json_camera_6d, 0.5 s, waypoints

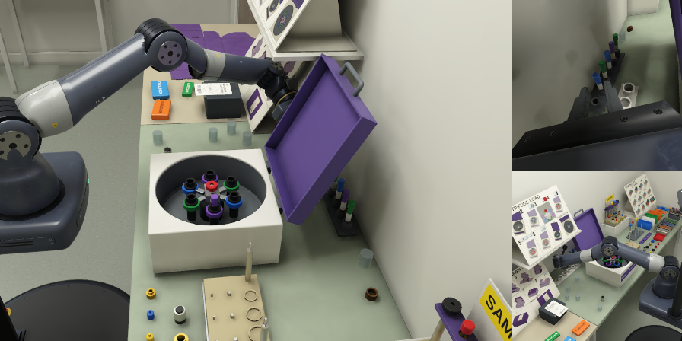R 154 -80 1221, 54 81 -23, -77 35 -53, 28. Base. Camera 792, 6 -79 -61
{"arm": {"position": [0.154, -0.080, 1.221], "rotation": [0.351, -0.466, -0.812, -0.768, 0.353, -0.535], "gripper": 0.028}, "base": [0.000, 0.000, 0.000]}

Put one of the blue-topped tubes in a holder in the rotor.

{"arm": {"position": [0.191, -0.028, 1.205], "rotation": [0.353, -0.465, -0.812, -0.765, 0.357, -0.536], "gripper": 0.028}, "base": [0.000, 0.000, 0.000]}
